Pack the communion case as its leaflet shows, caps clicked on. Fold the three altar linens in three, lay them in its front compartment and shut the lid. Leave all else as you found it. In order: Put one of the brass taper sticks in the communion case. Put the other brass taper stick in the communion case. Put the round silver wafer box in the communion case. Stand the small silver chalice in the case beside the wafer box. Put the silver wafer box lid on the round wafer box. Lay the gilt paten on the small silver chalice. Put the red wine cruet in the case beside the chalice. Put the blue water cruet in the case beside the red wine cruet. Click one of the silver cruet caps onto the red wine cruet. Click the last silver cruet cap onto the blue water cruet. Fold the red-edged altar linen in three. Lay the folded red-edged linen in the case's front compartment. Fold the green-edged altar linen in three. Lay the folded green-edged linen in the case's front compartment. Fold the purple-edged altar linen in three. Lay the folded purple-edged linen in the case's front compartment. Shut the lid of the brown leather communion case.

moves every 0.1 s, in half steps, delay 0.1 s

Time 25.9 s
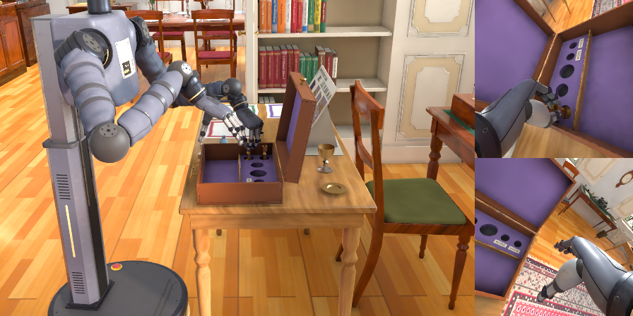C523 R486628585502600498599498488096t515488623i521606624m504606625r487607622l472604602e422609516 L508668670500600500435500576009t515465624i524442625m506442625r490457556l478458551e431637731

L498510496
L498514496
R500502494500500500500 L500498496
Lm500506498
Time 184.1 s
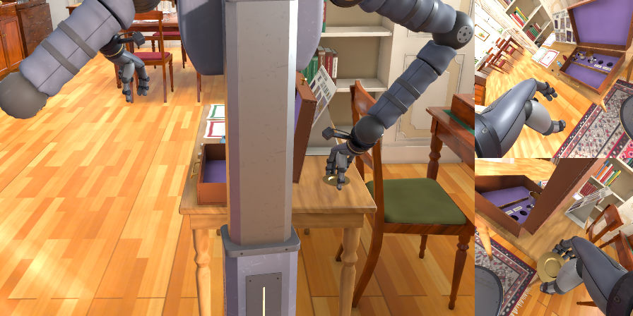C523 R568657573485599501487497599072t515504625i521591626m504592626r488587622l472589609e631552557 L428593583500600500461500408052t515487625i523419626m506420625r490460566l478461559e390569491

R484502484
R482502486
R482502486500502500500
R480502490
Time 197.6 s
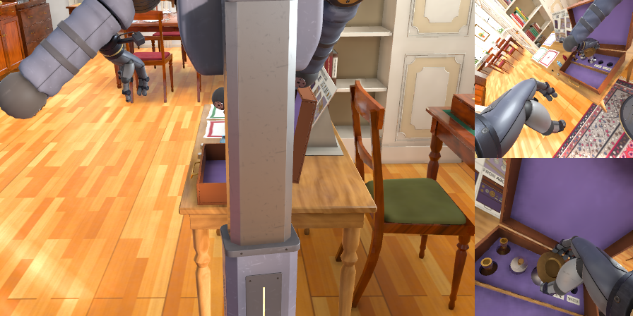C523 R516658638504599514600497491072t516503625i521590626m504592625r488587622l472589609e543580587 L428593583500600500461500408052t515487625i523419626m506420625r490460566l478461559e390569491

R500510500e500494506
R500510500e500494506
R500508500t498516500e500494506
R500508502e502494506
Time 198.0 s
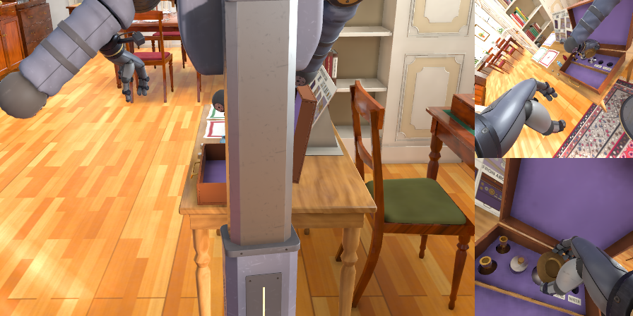C523 R516660638504599514600497491072t516503625i521590626m504592625r488587622l472589609e542579588 L428593583500600500461500408052t515487625i523419626m506420625r490460566l478461559e390569491

R500508502e502496508
R500508500e502496508
R500508500e502494506
Re502496506
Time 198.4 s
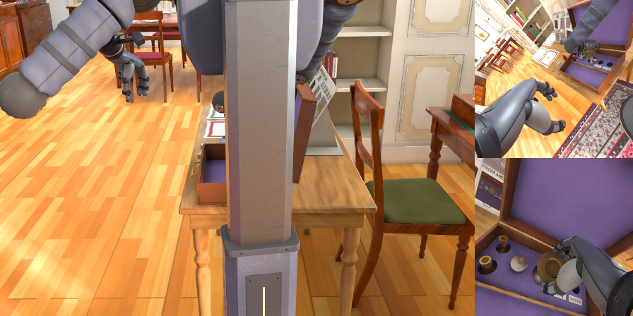C523 R516660638505599514600497491072t514504624i521590626m504592625r488587622l472589609e542578589 L428593583500600500461500408052t515487625i523419626m506420625r490460566l478461559e390569491

Rt501516500
hold
R500506500
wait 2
Rt501508500i500496500m500497500r500499500
Rt499500500i500500501m500500501r500500501e506494508
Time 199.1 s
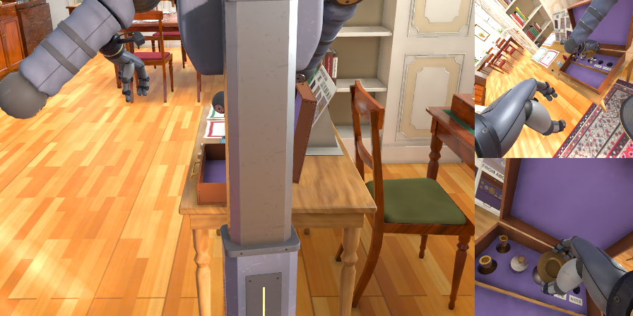C523 R516661638505599514600497491072t514504625i521590626m504592625r487587622l472589609e542578589 L428593583500600500461500408052t515487625i523419626m506420625r490460566l478461559e390569491

Rt500498500i500501500m500502500r500502500l500502500
Rt500497500i500502500m500503500r500503500l500503499
Rt500497500i500504499m500504499r500504499l500504499
Rt500493500i500508500m500507500r500512500l500509496
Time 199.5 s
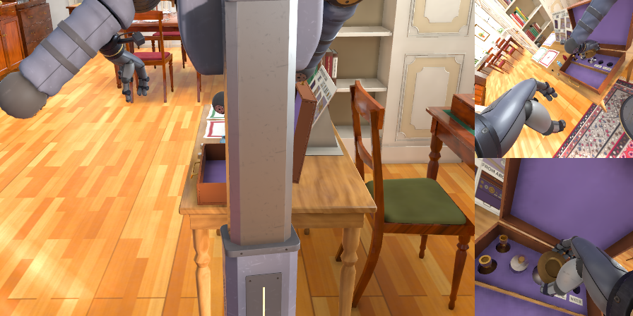C523 R516661638504599514600497491077t515501624i521592626m504594625r487589622l472591608e542577590 L428593583500600500461500408052t515487625i523419626m506420625r490460566l478461559e390569491

Rt500491500m500507500r500513500l500510495
Rm500505500
Ri500503500l500503499
Rl500501500
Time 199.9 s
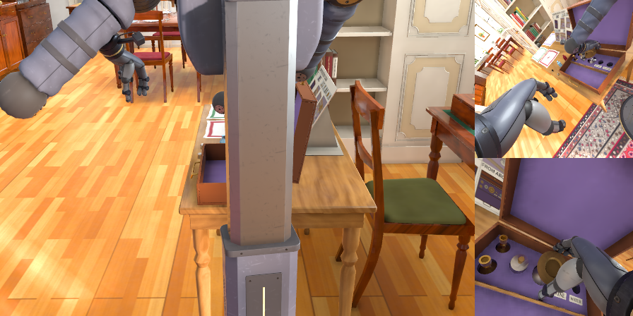C523 R516661638504599514600497491094t514492624i521600626m504602625r487603622l472601604e542577590 L428593583500600500461500408052t515487625i523419626m506420625r490460566l478461559e390569491

R500500500
R500496500
R500490502
R500476502
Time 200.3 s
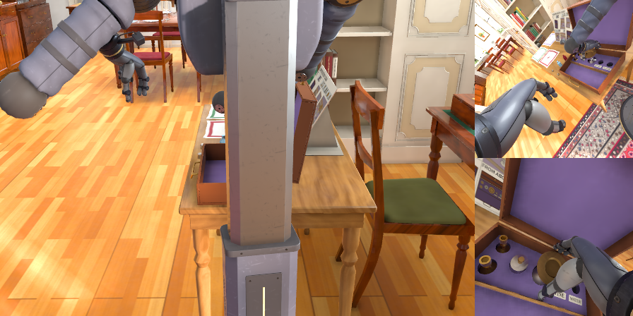C523 R516660638504599514600497491096t514491624i521603625m504602625r487603622l472602604e543577590 L428593583500600500461500408052t515487625i523419626m506420625r490460566l478461559e390569491

R498464500
R496458496500496500500
R492460492498490500500
R486472486496482500500
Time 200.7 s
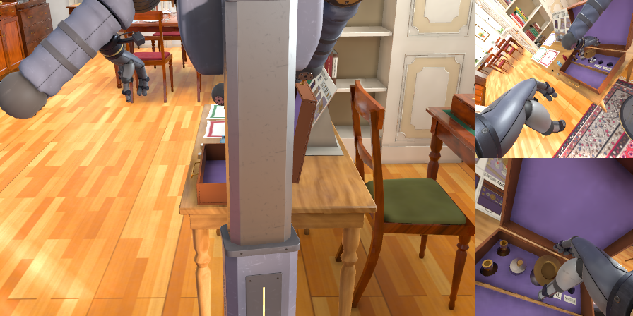C523 R515651637504599514600497494096t514491624i521603625m504602625r487603622l472602604e550577592 L428593583500600500461500408052t515487625i523419626m506420625r490460566l478461559e390569491

R480486480494474500500
R478494476494470498500
R476494474494470498500e510496506
R476492474492472500500e510494508
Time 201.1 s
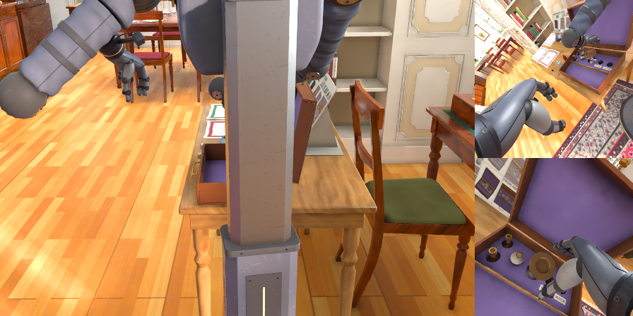C523 R511648633502599510599496514096t515491624i521603625m504602625r487603622l472602604e552577593 L428593583500600500461500408052t515487625i523419626m506420625r490460566l478461559e390569491

R476492476492472500500e510494508
R476494478494470500500
R476492478494470500500
R476492476494470500500
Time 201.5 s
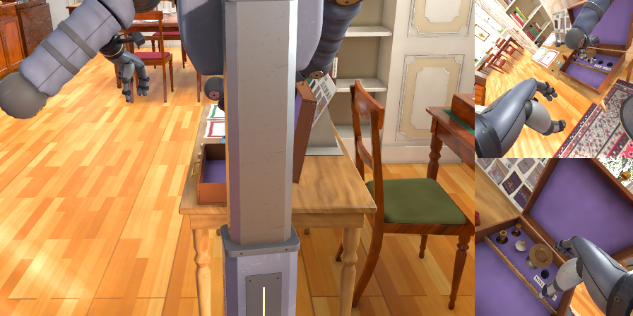C523 R505645627501600505593498535096t514491624i521603625m504602625r487603622l472602604e554576594 L428593583500600500461500408052t515487625i523419626m506420625r490460566l478461559e390569491

R476492476494470500500
R478492476494470500500
R482492474494470500500
R486492472496470500500
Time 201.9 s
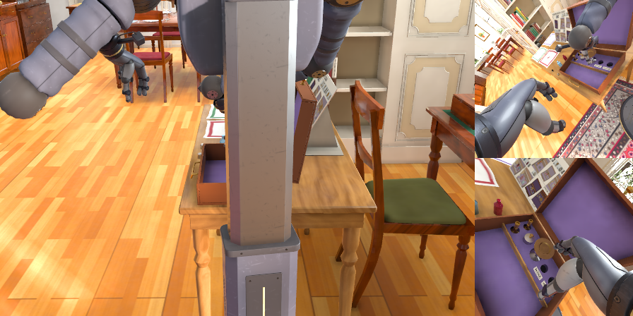C523 R500643622500600501583499556096t514491624i521603625m504602625r487603622l472602604e555575594 L428593583500600500461500408052t515487625i523419626m506420625r490460566l478461559e390569491

R490492470498470500500
R490492470500470500500e514488510
R492492470500470500500
R492490470500470500500
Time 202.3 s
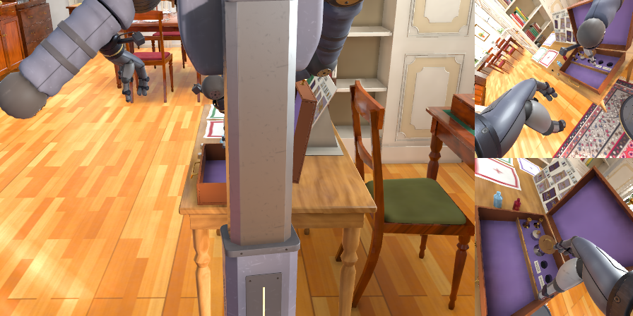C523 R498641615500600500568500574096t515491624i521603625m504602625r487603622l472602604e558574596 L428593583500600500461500408052t515487625i523419626m506420625r490460566l478461559e390569491

R492490470500470500500
R492490470500472500500
R494492470500472500500
R492492470500470500500e510486514
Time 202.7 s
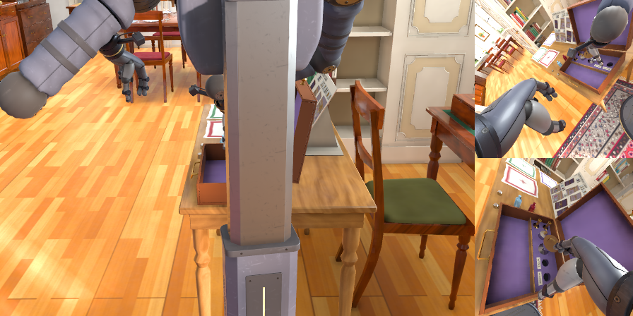C523 R496638609500600500549500587096t515491624i521603625m504602625r487603622l472602604e561573597 L428593583500600500461500408052t515487625i523419626m506420625r490460566l478461559e390569491

R492490470500470500500
R492490474498472500500
R494492476498474500500
R496494480500478500500
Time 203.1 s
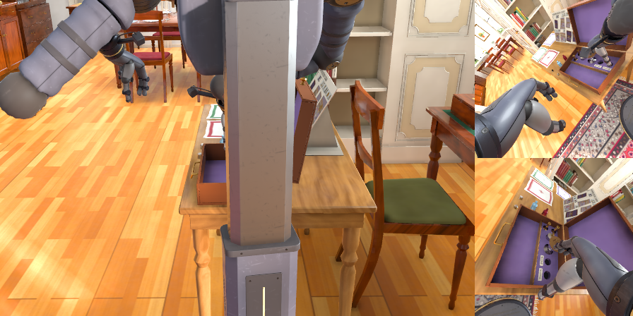C523 R494635602500600500529500596096t514491624i521603625m504602625r487603622l472602604e563570599 L428593583500600500461500408052t515487625i523419626m506420625r490460566l478461559e390569491

R496496482500484500500
R496498488500490500500
R498500494500494500500
hold
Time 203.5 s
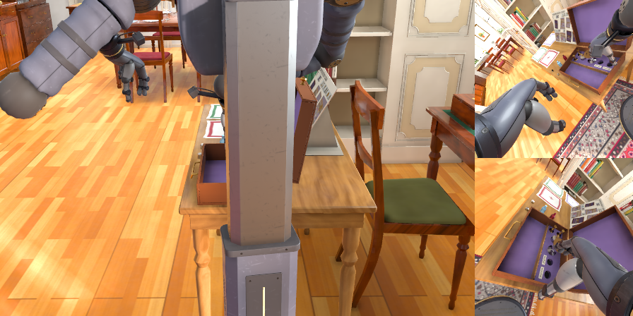C523 R493634599500600500518500598096t514491624i521603625m504602625r487603622l472602604e563570599 L428593583500600500461500408052t515487625i523419626m506420625r490460566l478461559e390569491

hold
R500502500
B500500504
B500500510
B500500518
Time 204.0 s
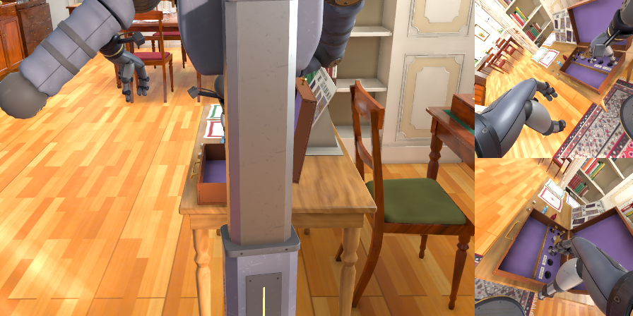C523 R493634599500600500517500599096t514491624i521603625m504602625r487603622l472602604e562570600 L427593583500600500462500408052t515487625i523419626m506420625r490460566l478461559e390569489

B500500525
R498502498 B500500532
L498502498 B500500539
B500500545
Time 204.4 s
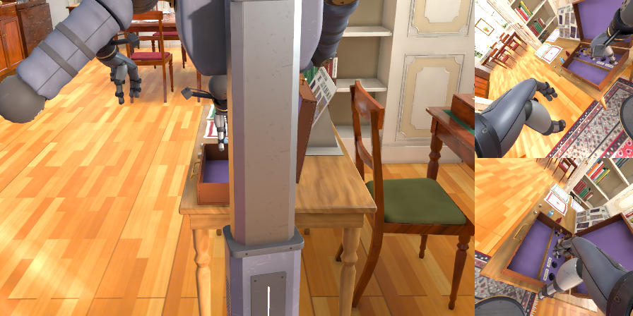C523 R485634597500600500509500600096t514491624i521603625m504602625r487603622l472602604e553570605 L421593576500600500470500405052t515487625i523419626m506420625r490460566l478461559e393569478

B500500551
R498502500500498500500 B500500556
B500500561
B500500566
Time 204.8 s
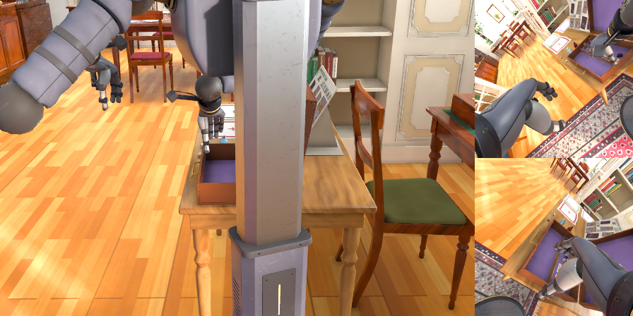C523 R471634593500600500492500600096t514491624i521603625m504602625r487603622l472602604e536570612 L412593561500600500485500401052t515487625i523419626m506420625r490460566l478461559e400569460

B500500571
L500504498 B500500574
B500500577
B500500579
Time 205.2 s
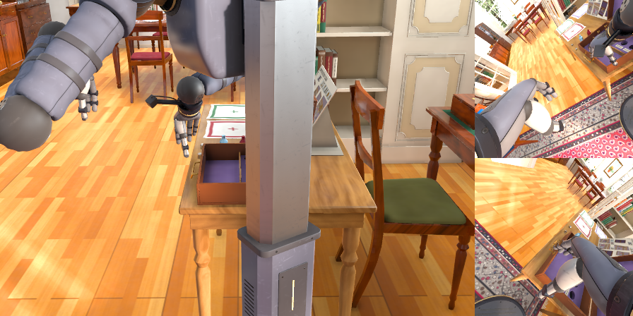C523 R454634584500600500470500595096t514491624i521603625m504602625r487603622l472602604e513570616 L403593540500600500507500400052t515487625i523419626m506420625r490460566l478461559e414569437

L500502500 B500500581
B500500583
B500500583
B500500583
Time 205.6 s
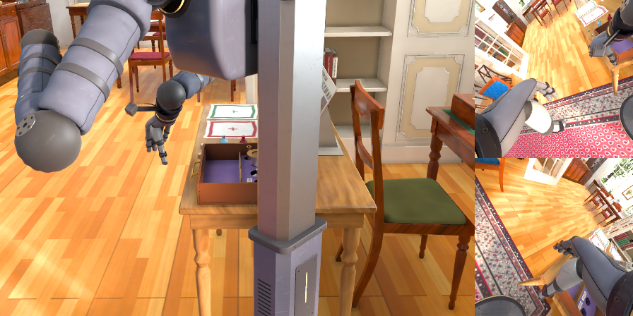C523 R437634568500600500447500585096t515491624i521603625m504602625r487603622l472602604e486570615 L399593513500600500532500405052t515487625i523419626m506420625r490460566l478461559e435569417

B500500582
B500500581
B500500579
B500500577
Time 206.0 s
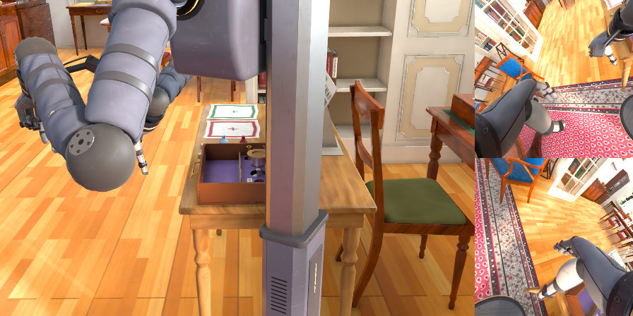C523 R425634550500600500428500569096t514491624i521603625m504602625r487603622l472602604e461570607 L401593487500600500555500416052t515487625i523419626m506420625r490460566l478461559e461569402

B500500573
B500500569
B500500564
B500500560
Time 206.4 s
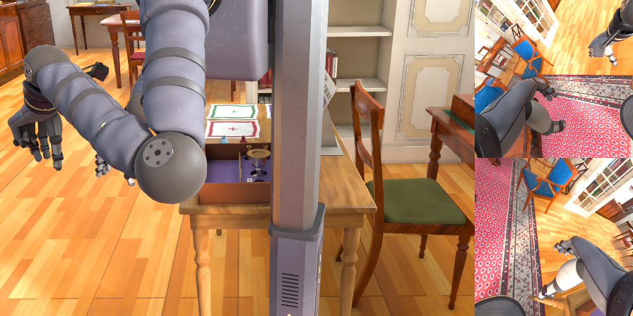C523 R419634531500600500414500552096t515491624i521603625m504602625r487603622l472602604e442570595 L409593464500600500572500430052t515487625i523419626m506420625r490460566l478461559e485569395

B500500554
B501500549
B501500542
R500504502 L498502502 B500500536
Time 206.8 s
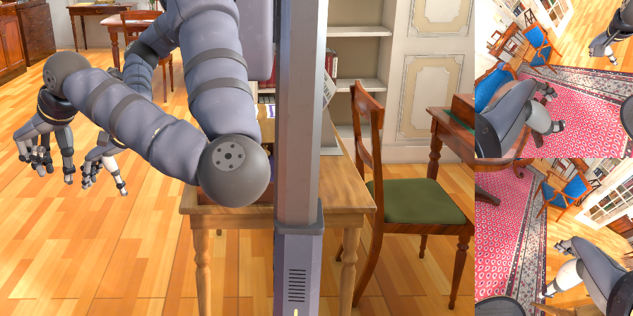C523 R416634517500600500407500537096t514491624i521603625m504602625r487603622l472602604e429570584 L418593449500600500582500443052t515487625i523419626m506420625r490460566l478461559e502569393

B499500529
B500500523
B500500515
R500502502 L500502504 B500500508
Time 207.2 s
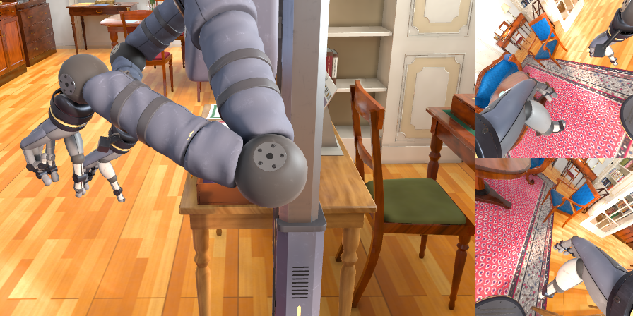C523 R416634510500600500404500529096t514491624i521603625m504602625r487603622l472602604e424570579 L423593442500600500586500450052t515487625i523419626m506420625r490460566l478461559e511569393

B503500502
B513500500
L498502500 B527500500
B539500500
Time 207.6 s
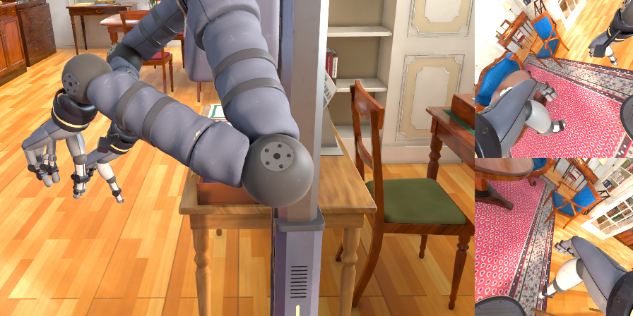C523 R414634509499600500404499528096t514491624i521603625m504602625r487603622l472602604e418570578 L421593442500600500587500450052t515487625i523419626m506420625r490460566l478461559e505569393

R488506500500502498500 B549500501
R490506500 B556500501
B560500501
B560500501
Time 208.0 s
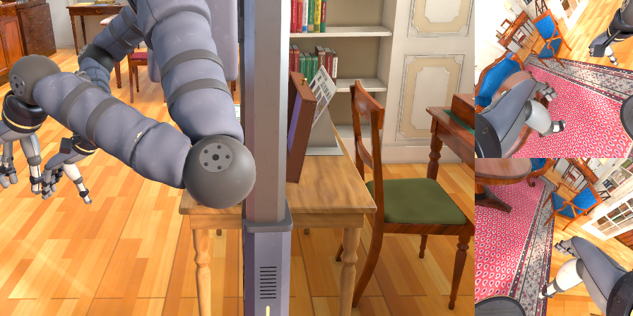C523 R390634509500600500404500529096t514491624i521603625m504602625r487603622l472602604e395570578 L398593441500600500587500451052t515487625i523419626m506420625r490460566l478461559e482569393

B556500502
B549500501
B540500501
B527500501
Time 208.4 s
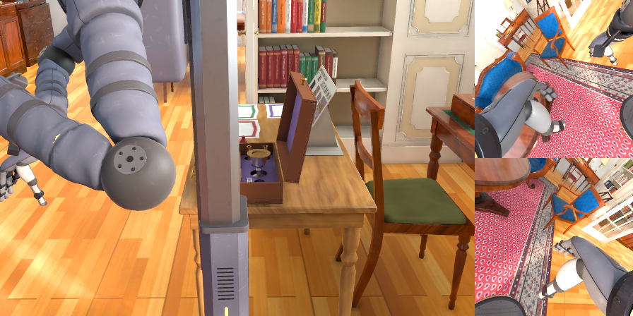C523 R366635508501600500404500529096t514491624i521603625m504602625r487603622l472602604e373570577 L374593441501600500587499451052t515487625i523419626m506420625r490460566l478461559e460569393

B513500500
B504500497
B504500492
B507500485
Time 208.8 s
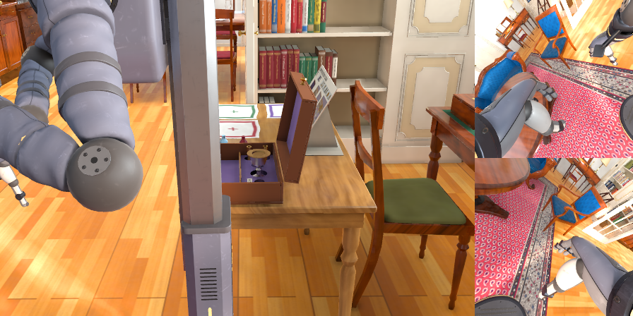C523 R361634508500600500404500529096t515491624i521603625m504602625r487603622l472602604e369570578 L369593441500600500587500451052t515487625i523419626m506420625r490460566l478461559e455569392

B511499478
L486506502 B515499472
B519499467
B522499461
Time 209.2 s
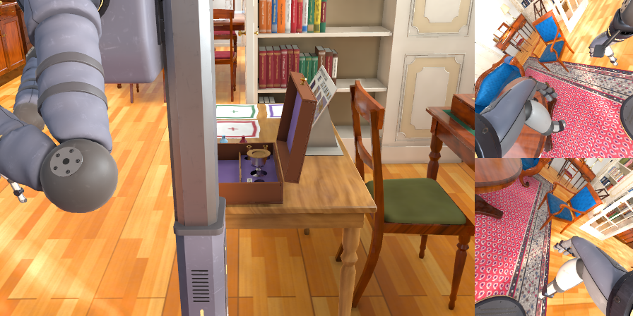C523 R356634515500600500407500536096t515491624i521603625m504602625r487603622l472602604e369570584 L358593447500600500583500444052t515487625i523419626m506420625r490460566l478461559e439569393

B525499455
B528498450
B531498444
R496504504 B534498440
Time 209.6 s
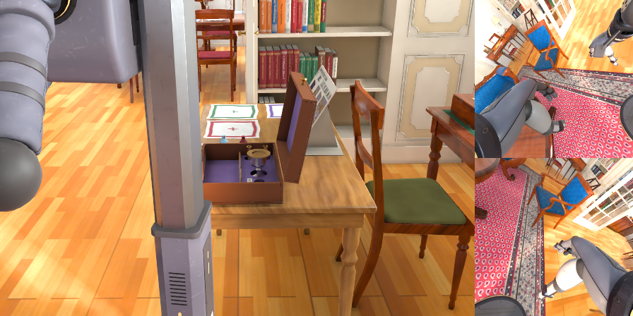C523 R346634529500600500413500550096t514491624i521603625m504602625r487603622l472602604e369570597 L339593462500600500574500433052t515487625i523419626m506420625r490460566l478461559e408569396

B536498436
L500502504 B538497431
B540497427
B541497425
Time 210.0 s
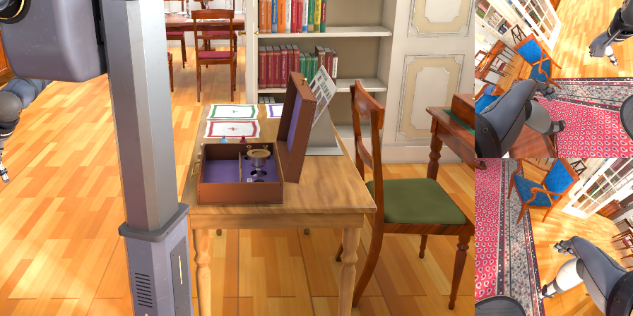C523 R336634552500600500425500566096t514491624i521603625m504602625r487603622l472602604e373570614 L315593488500600500558500419052t515487625i523419626m506420625r490460566l478461559e369569409

B543497423
B544496420
B545496418
B545496419
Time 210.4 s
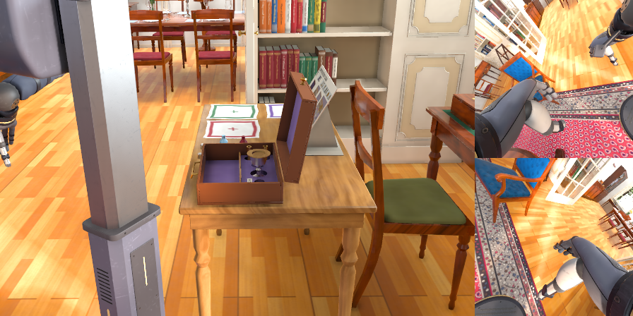C523 R331634580500600500444500583096t514491624i521603625m504602625r487603622l472602604e382570632 L294593523500600500537500407052t515487625i523419626m506420625r490460566l478461559e327569435

B546496419
B545496418
B545496419
B544496421
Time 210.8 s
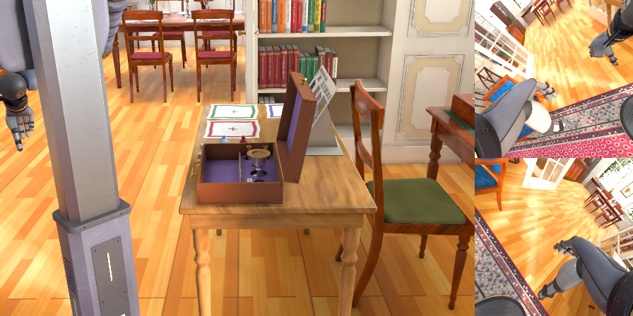C523 R332634611500600500466500594096t514491624i521603625m504602625r487603622l472602604e395570647 L283593565500600500512500401052t515487625i523419626m506420625r490460566l478461559e292569471

B543496422
B542496425
B540496428
B538497432
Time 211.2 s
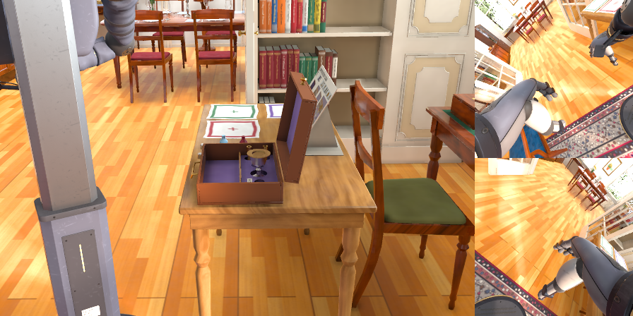C523 R341634638500600500490500600096t514491624i521603625m504602625r487603622l472602604e411570658 L282593606500600500488500401052t515487625i523419626m506420625r490460566l478461559e268569511

B536497437
B534497441
B531497445
B528498452
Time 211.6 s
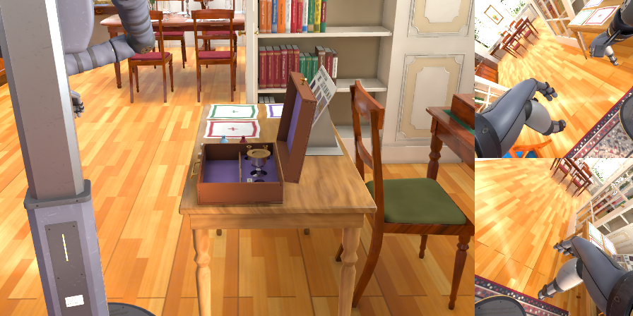C523 R354634659500600500511500599096t514491624i521603625m504602625r487603622l472602604e425570664 L289593639500600500468500405052t515487625i523419626m506420625r490460566l478461559e257569548

B526498458
B523498464
B519499470
R498502498 L498502498 B515499476
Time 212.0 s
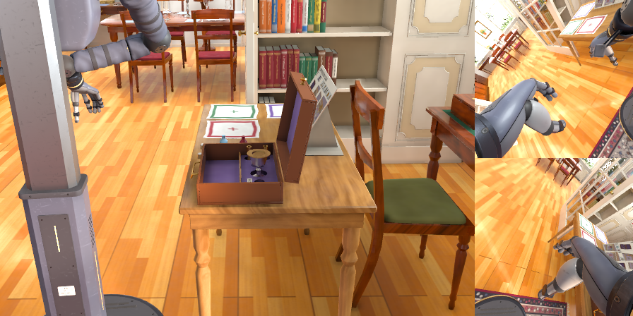C523 R365634672500600500524500597096t514491624i521603625m504602625r487603622l472602604e435570667 L298593661500600499455500411052t515487625i523419626m506420625r490460566l478461559e253569573

B512499480
B508499486
L500502496 B505499492
hold
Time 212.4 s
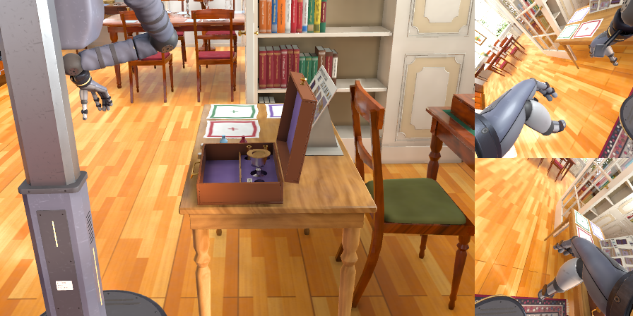C523 R369634677500600500529500596096t514491624i521603625m504602625r487603622l472602604e439570668 L302593669500600499450500413052t515487625i523419626m506420625r490460566l478461559e253569582

B504499497
B510499497
L500502502 B517499500
B524499504
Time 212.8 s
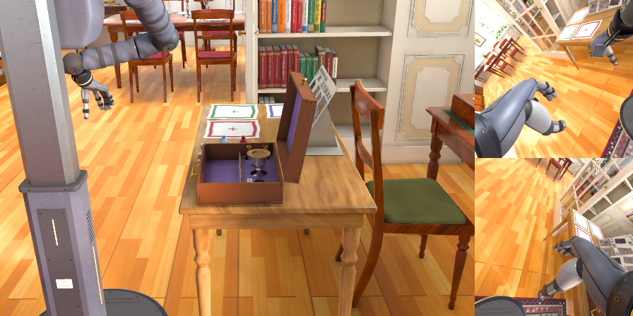C523 R370634679500600500531500595096t514491624i521603625m504602625r487603622l472602604e440570671 L303593672500600500449500414052t515487625i523419626m506420625r490460566l478461559e253569588

B531500507
B537500510
B542500509
B547501509
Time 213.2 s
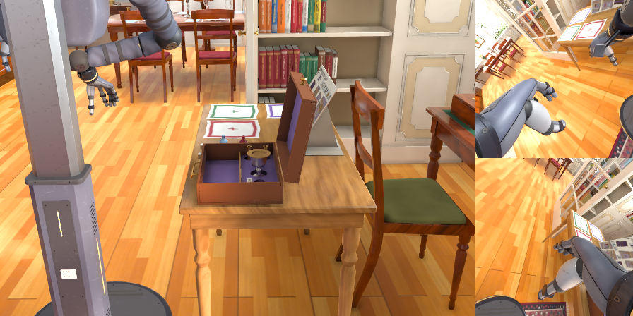C523 R371634694500600500532500595096t514491624i521603625m504602625r487603622l472602604e441570686 L304593688500600500448500415052t515487625i523419626m506420625r490460566l478461559e253569605

B552501509
B557501507
B561502505
B564502505
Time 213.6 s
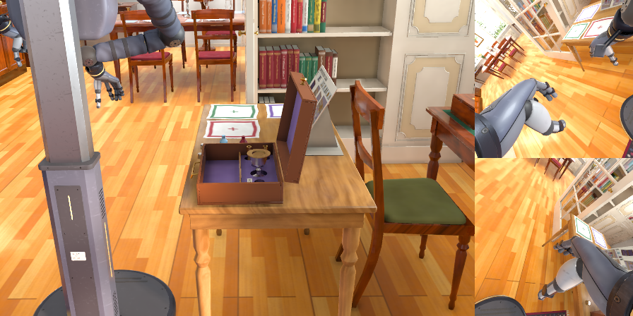C523 R371635720500600499531501595096t514491624i521603625m504602625r487603622l472602604e440570712 L304594715500600499449499414052t515487625i523419626m506420625r490460566l478461559e254568625

B566502502
B568502501
B571502500
R500504506 B572502498
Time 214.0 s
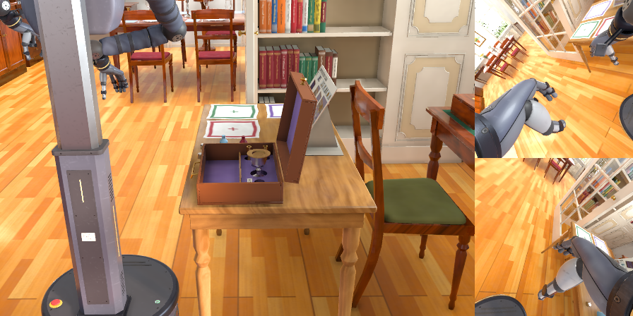C523 R370634747500600500531500595096t514491624i521603625m504602625r487603622l472602604e439571742 L303593741500600499450499414052t515487625i523419626m506420625r490460566l478461559e254568654

B572501497
B571501496
B570501497
B569501497
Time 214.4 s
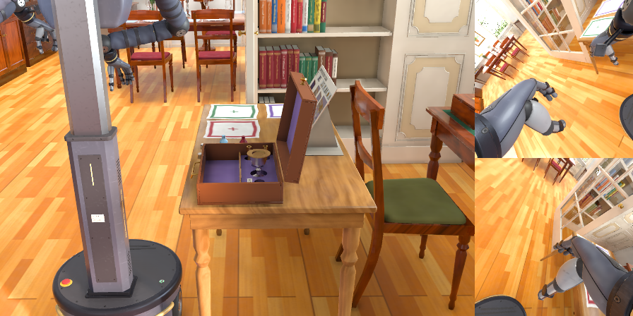C523 R371634779500600500531500595096t514491624i521603625m504602625r487603622l472602604e439570773 L303593773500600499449499414052t515487625i523419626m506420625r490460566l478461559e254568686

L502502498500502498500 B567501496
B564501496
B561500496
L498506518498498502500 B557500496
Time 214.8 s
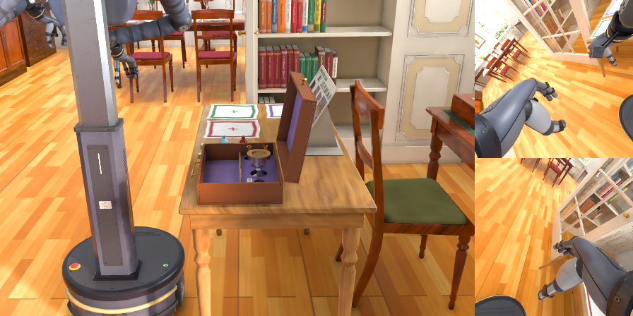C523 R371634806500600501531499595096t514491624i521603625m504602625r487603622l472602604e440570802 L304593800501600500448500415052t515487625i523419626m506420625r490460566l478461559e253569720

B553500498
B548501499
B541501499
B535500498
